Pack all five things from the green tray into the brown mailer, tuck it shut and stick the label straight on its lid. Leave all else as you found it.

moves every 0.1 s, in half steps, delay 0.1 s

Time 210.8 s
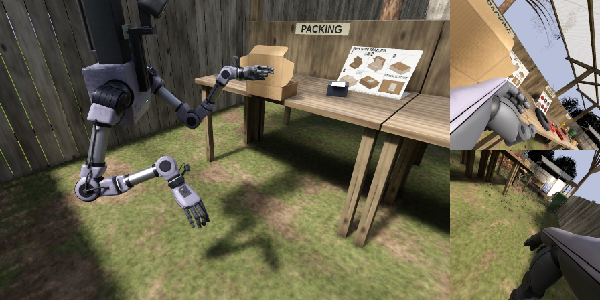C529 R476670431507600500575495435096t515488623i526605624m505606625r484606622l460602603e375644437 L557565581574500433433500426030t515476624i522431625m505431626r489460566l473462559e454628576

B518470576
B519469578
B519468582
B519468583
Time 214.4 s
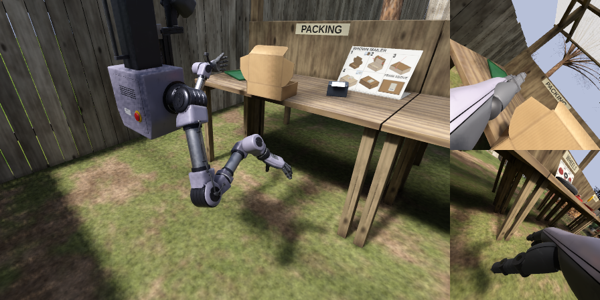C529 R558670494505600505600495507068t578549607i529631610m505633618r482623615l459607600e482644427 L510565657600500505505500400029t556396574i530357597m505347602r480355597l456378585e441628581

Rt482552469i501512488m500515489l497513488
Rt481523487m500508492r499511490
Rt489507497i500503496l499504495
R501500502t494504498
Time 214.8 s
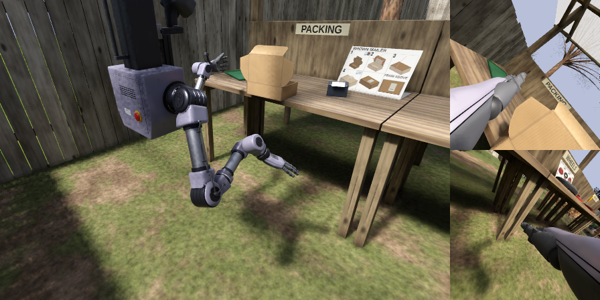C529 R558670494505600506600495507030t559602576i530641600m505653603r480645598l457617591e482644427 L510565657600500505505500400029t556396574i530357597m505347602r480355598l456378585e441628581

R511496519509502499500l499504496 L501500502
R523490545518506498500 L504500502
R537480574529510497500 L506500501
R547470596538510496500l500500499 L507498503
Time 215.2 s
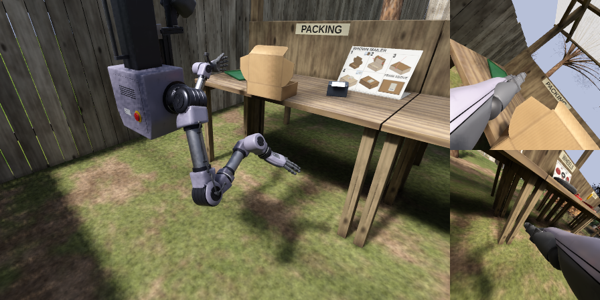C529 R563668503506598517600493502028t556604574i530641600m505654602r480645597l456621588e484648435 L510565658600500505505500400029t556396574i530357597m505347602r480355598l456378585e441627581

R551462605541510497500 L508498504
R548456605542510498500 L508500504
R542450602539508498500l499503496 L509500503
R537444603539506498500l499504495 L511500502
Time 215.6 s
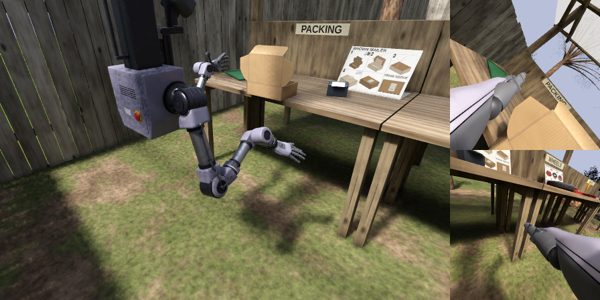C529 R574658527511588545599492493028t556604574i530641600m505654602r480645597l457618590e489652456 L512565658600500505505500400029t556396574i530357597m505347602r480355598l456378585e442627581

R533440600538504499500 L511500502
R532436599538504499500 L512500504
R527430595536502500500 L513500506
R523426593536502500500 L513500506
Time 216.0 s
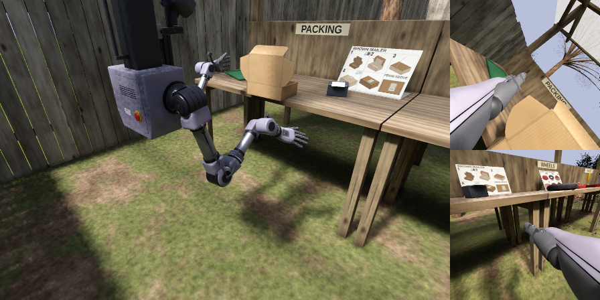C529 R581644549512573567599494488028t556604574i530641600m505654602r480645597l456619589e494651475 L515565659600500505505500400029t556396574i530357597m505347602r480355598l456378585e443625581

R521420592536500500500 L515500504
R517418590533500499500 L517500503
R512414586533498499500 L516500502
R508410584533498499500 L514500503
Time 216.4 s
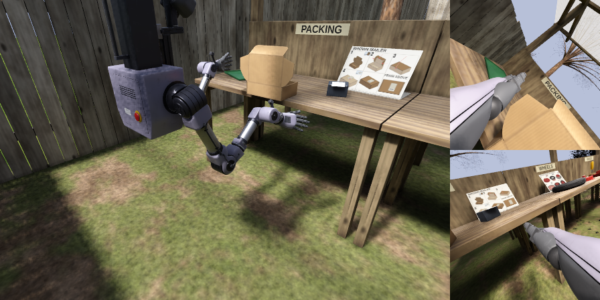C529 R585625569512553584599497488028t556604574i530641600m505654602r480645597l456619589e498647493 L518565660600500505505500400029t556396574i530357597m505347602r480355598l456378585e445624581

R502408578532496501500 L514500503
R499404578532496501500 L514500503
R495400575531494499500 L511500502
R493398572529494500500 L509500503
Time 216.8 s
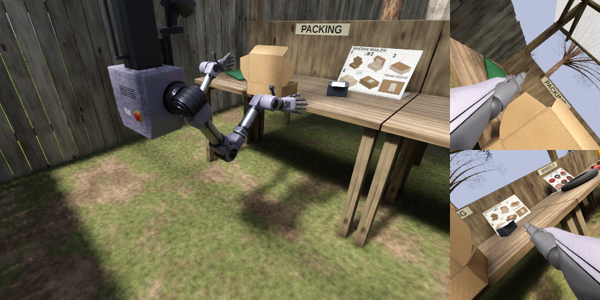C529 R586604586509533594600499491028t556604574i530641600m505654602r480645597l456619589e501639508 L521565660600500505505500400029t556396574i530357597m505347602r480355598l456378585e446622581

R487398567529494500500 L508500502
R483396564529492500500 L508500502
R478394560527492501500 L506500501
R477396556526492499500 L506500501500502500500
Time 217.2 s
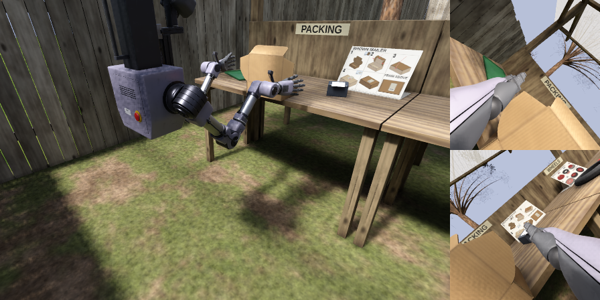C529 R582581601504513599600500496028t556604574i530641600m505654602r480645597l456619589e502629521 L523565661600500505505500400029t556396574i530357597m505347602r480355598l456378585e447622581

R480412545522492500500 L504500499
R483434533516494499500 L503500501
R489462517509496499500
R494486506
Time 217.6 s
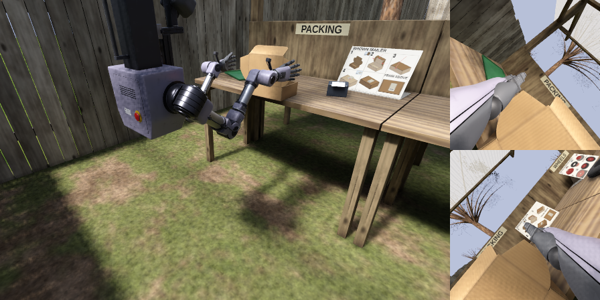C529 R578565609499500600600500501028t556604574i530641600m505654602r480645597l456619589e502621528 L524565661600500504504500400029t556396574i530357597m505347602r480355598l456378585e447621581

hold
hold
hold
hold
R502500521 L523500502
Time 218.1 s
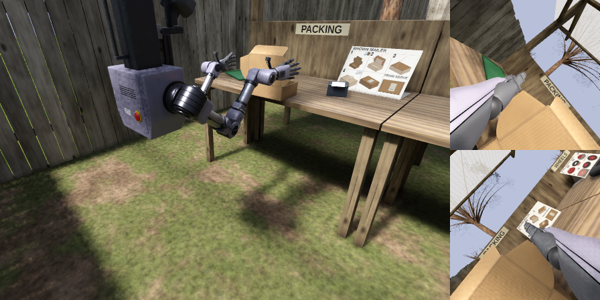C529 R578565609499500600600500501028t556604574i530641600m505654602r480645597l456619589e502621528 L524565661600500504504500400029t556396574i530357597m505347602r480355598l456378585e447621581

R503500544 L545500506
R507500558 L557500510
R510500558 L556500515
R516504557 L555504521
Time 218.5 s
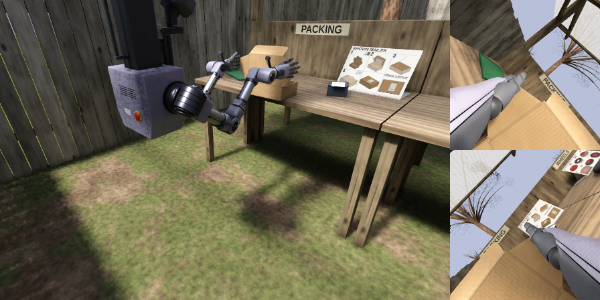C529 R580565619499500600600499501028t556604574i530641600m505654602r480645597l456620589e503616532 L535565663600500504504500400029t556396574i530357597m505347602r480355598l456377585e451616581

R521506553501498502500 L551504526r500500499
R517506551501488502500i500501498l499503496 L551504522500510500500i500501501r500502502
R508506548501478502500i500501497m500500499 L547504512500524500500
R493506541499468503500r500498502l500502496 L541506497499532498500i500501502
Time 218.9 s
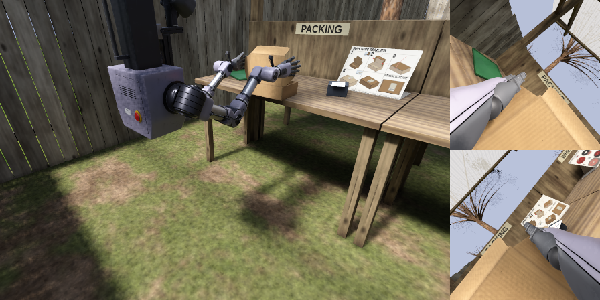C529 R583566630492500600600499508029t556604574i530643598m505654602r480646596l456621587e508608535 L545566667600501496496501400030t556396574i530357596m505346601r480354595l455376583e453608587

R482508531499462503500i500501497m500499500 L534506482497538499500m500501502r500503503
R475508519499460503500i500501497m500500501r500499500l500502496 L524504474497540499500m500501502r500503503l500502502
R473506511498460501500i500501497r500499500l500502496 L514504471498542501500r500502503
R473504503498460501500i500501497r500501500l500501496 L504502473500540500500m500503503r500500501l501502502
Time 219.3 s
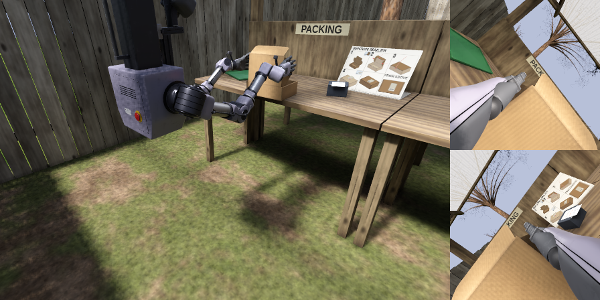C529 R578567635465500594594499535030t556604574i530643597m505654602r480644598l456622586e516603532 L550567662595500469469500405030t556396574i530357597m505346602r480356598l456377584e451603594

R474502498499460503500i500501496r500501500l500500499 L499502477500540500500m500504504r500499500
R479500494499462503500i500501495l500500499 L497500478498538501500m500502502r500499499l500502502
R483500492500466500500i500501496m500500499r500501499l500501499 L497500481498534501500m500498497l500502502
R489500495500480500500i500499502r500501499l500500501 L497500488498520501500r500498498
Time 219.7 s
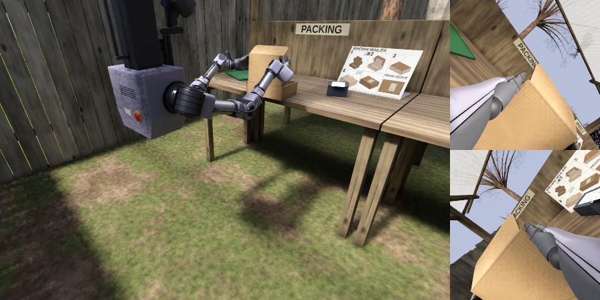C529 R574567633441500581581500559030t556604574i531644593m505653602r480645598l456622584e524597529 L549567657584500445445500416028t556396574i530357598m505349604r480356599l456379586e447597602

R497500495m500500499 L495500496i500500499r500498498l500499500
R512500489500508500500i499497506r500501498 L489502509500492500500t499500500r500498497
R525500483500522500500i500499502r500500499 L480502523500478500500
R532498472498532501500r500499500 L471500529500468500500r500501501l500500499
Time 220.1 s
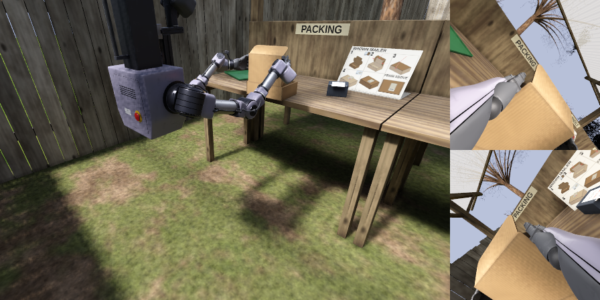C529 R576567631445500584584500555029t556604574i530643597m505653601r480645598l456622585e524600528 L546567660586500449449500414029t555396574i530357597m505347602r480355598l456378586e445599602

R529496464498536501500r500499500 L462496526500464500500r500499499l500498498
R510486447500530500500r500501498 L446486505500470500500r500499498l500499498
R493476432502522499500 L432476488499476498500r500497496l500499499
R482474433502514499500r500503495 L436474476499484498500r500499498l500499498
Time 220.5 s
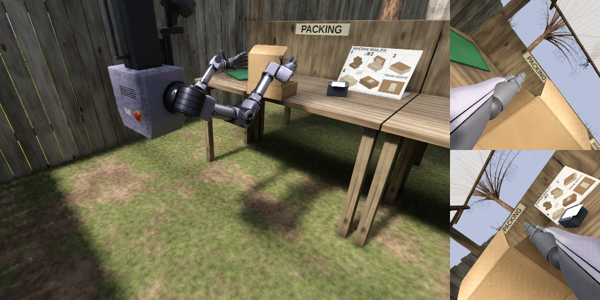C529 R580564621464500593593500536029t556604574i530643597m505653601r480642601l456622585e519611525 L536564662595500469469500405029t555396574i530357597m505347602r480355597l456379587e444610597

R478476445500510500500r500503496 L449478474500490500500r500501500l500499498
R486484468 L470484484r500501501
R495492489503502501500 L488492496
hold
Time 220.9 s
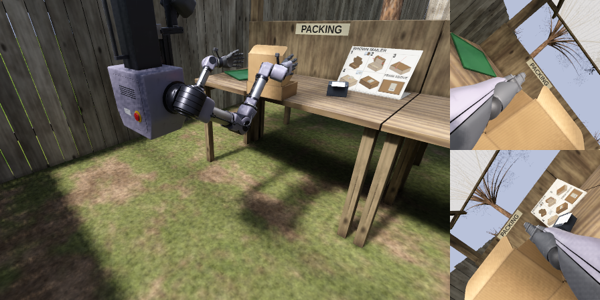C529 R577561613468500595595500532029t556604574i530643597m505653601r480642601l456622585e516615524 L529561659596501473473500404029t555396574i530357597m505347602r480355597l456380588e442615594

hold
Li500503505m500506507r500502503l499497496
hold
L500500500i500504505m500505505
